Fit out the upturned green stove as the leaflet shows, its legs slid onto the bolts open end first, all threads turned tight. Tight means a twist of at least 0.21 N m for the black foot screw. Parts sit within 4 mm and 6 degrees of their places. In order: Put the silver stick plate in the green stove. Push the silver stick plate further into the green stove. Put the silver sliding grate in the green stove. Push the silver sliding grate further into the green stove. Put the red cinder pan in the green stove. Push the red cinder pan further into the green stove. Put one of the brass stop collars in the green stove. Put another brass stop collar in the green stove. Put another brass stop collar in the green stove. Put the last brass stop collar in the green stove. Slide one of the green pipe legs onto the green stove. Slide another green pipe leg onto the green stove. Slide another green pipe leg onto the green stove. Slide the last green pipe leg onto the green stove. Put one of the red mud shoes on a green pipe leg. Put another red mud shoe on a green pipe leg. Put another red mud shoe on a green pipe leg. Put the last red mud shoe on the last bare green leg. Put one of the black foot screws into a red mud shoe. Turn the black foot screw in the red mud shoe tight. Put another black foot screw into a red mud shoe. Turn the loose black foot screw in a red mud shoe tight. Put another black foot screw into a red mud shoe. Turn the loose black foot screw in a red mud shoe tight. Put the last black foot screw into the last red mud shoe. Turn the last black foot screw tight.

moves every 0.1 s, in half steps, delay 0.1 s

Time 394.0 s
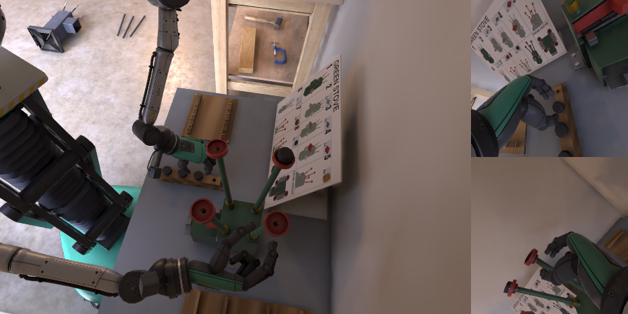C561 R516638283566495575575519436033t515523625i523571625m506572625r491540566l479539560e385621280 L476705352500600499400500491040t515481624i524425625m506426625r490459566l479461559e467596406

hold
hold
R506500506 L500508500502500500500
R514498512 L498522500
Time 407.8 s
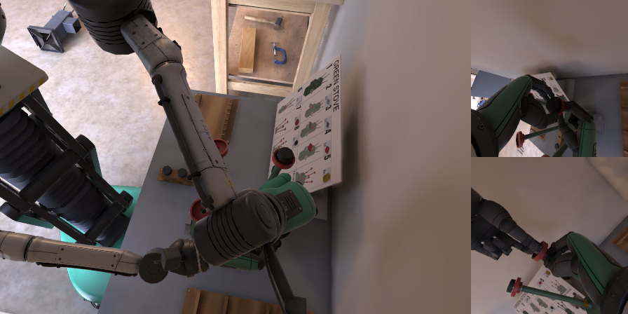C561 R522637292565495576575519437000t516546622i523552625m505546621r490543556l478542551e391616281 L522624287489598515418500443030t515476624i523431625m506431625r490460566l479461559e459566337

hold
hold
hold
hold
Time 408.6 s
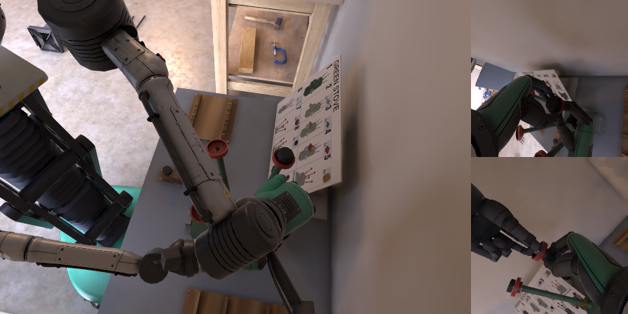C561 R522637292565495576575519437000t516546622i523552625m505546621r490543556l478542551e391616281 L521624287489598516418500443031t515476624i523430625m506430625r490460566l479461559e457568335

L498502500500498500500t500496500i500505500m500505500
L498500500i501500500m500505500
L498500498500508502500t500497500i500499499m500505500
L498500496498520504500t501494499i499506499m500503499
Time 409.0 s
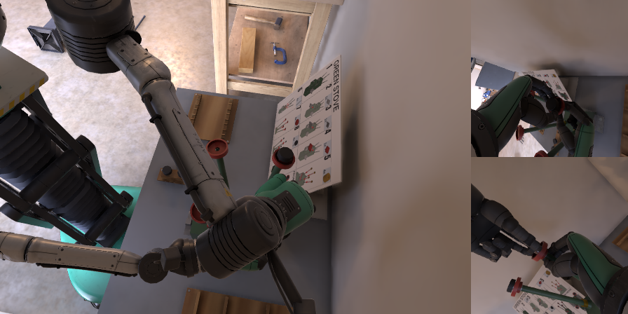C561 R522637292565495576575519437000t516546622i523552625m505546621r490543556l478542551e391616281 L522624288489598516417500444025t515474624i524432625m506435625r490460566l479461559e459569337

L500498498496538506500t501493499i499507499r500500498l500500499
L500498498492554508500t501492498i499507499m500504498r500500497l500500498
L500498498490562510500t500490497i500507498m500505498l501500497
L500498498490576514500t500488497r500499498
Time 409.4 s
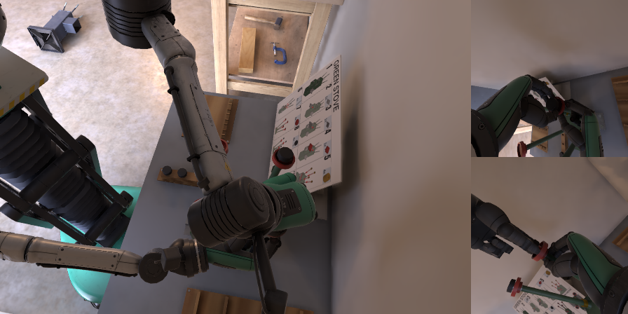C561 R522637292565495576575519437000t516546622i523552625m505546621r490543556l478542551e391616281 L522624288489598516403493478023t516473624i524434625m506436625r490460563l479461558e470570354

L500498498488592516500t500487497i499507499r500499498e539500597
L500496498488600516500t500486496m500505498l500499499
L500496498486602516500t500485496i499508498m500506498
L502498498487604518500t500484496i499510497m500507498
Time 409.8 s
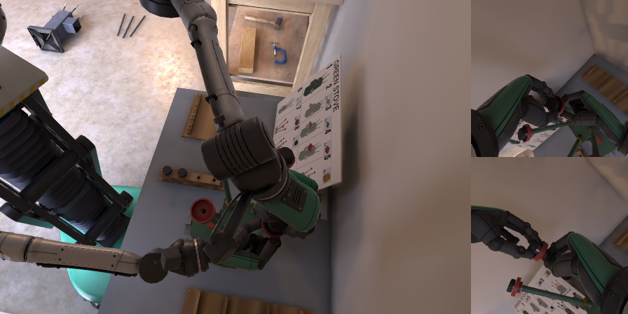C561 R522637292565495576575519437000t516546622i523552625m505546621r490543556l478542551e391616281 L522624288489598517414482548022t516472624i524434626m506436625r491459562l479460556e477571372

L502498498487604518500
R494504484 L502498496486600516500t500483495i498511497m499509497r499500499l500500499
L502500496486596516500t500482494i498512496m499509496
L500500498488574512500
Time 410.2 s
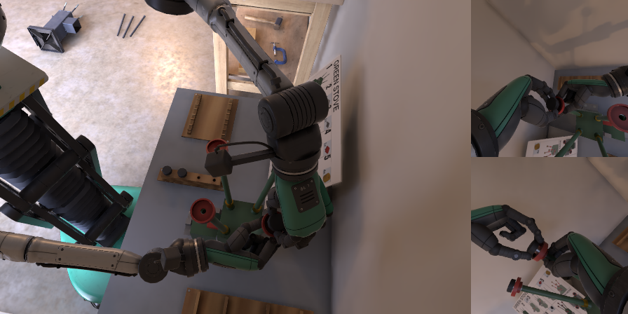C561 R522637292565495576575519437000t516546622i523552625m505546621r490543556l478542551e391616281 L522624288489598516480482596021t516471624i524434626m506436625r490459561l478460555e476574372

L500498498492546508500t500480493i498514496m500510496
L500498498496530506500
L498498498498526504500t500478493i497515496m500511496r500499499l500500499
L498500498498526504500
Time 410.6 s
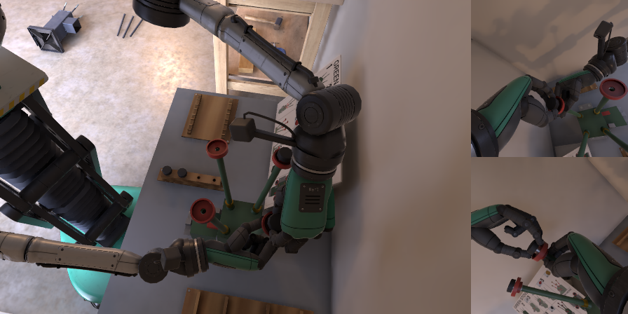C561 R522637292565495576575519437000t516546622i523552625m505546621r490543556l478542551e391616281 L522624288489598516502484599021t516471624i524434626m507436625r490459561l478460555e474574364

L498500498498526504500t500476492i497516495m499512495r500499499
L500500498498526504500
L496500498498524504500t500475490i498517494m499513494r500500499e464464419
L494500500498514502500t500474490i498518494m500514494l501499499e472472443
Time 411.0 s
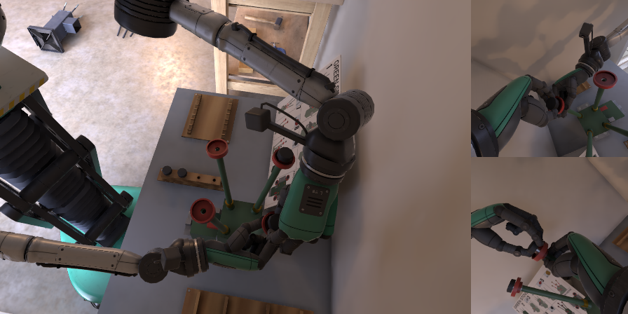C561 R522637292565495576575519437000t516546622i523552625m505546621r490543556l478542551e391616281 L523624287489598516521487597020t515471624i524434626m506436625r490458560l478460554e469568351

Lt501473490r500500499
Lt503471489i497518494m500515494
hold
L498498498500500500500t504469487i496519493m499516492r500499499l500500499
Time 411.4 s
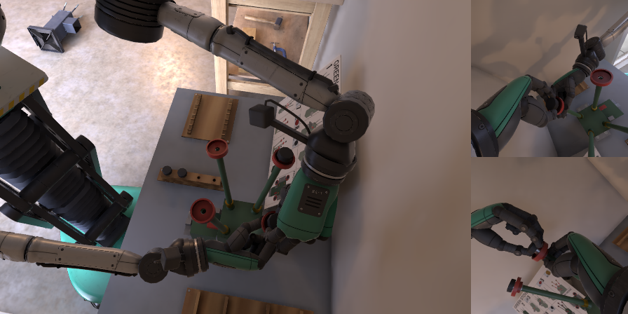C561 R522637292565495576575519437000t516546622i523552625m505546621r490543556l478542551e391616281 L522624288489598515523488596020t513471624i525434626m507435625r490458559l479459553e467567348

Lm499517492r500499498
Lt505468486i497520493
Lt505467486m499518492
Lt505466485i497521492m498518491l500500499
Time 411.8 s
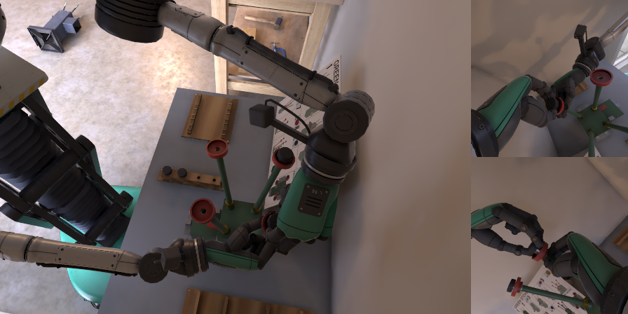C561 R522637292565495576575519437000t516546622i523552625m505546621r490543556l478542551e391616281 L522624288489598515524488596020t514470624i525435626m507436625r490457557l478459552e467567348

Lt505465484i496522492m498519491r500500499
hold
Rt505535477i494478488
Rm499490494 Lt506467485i495521492l500499500
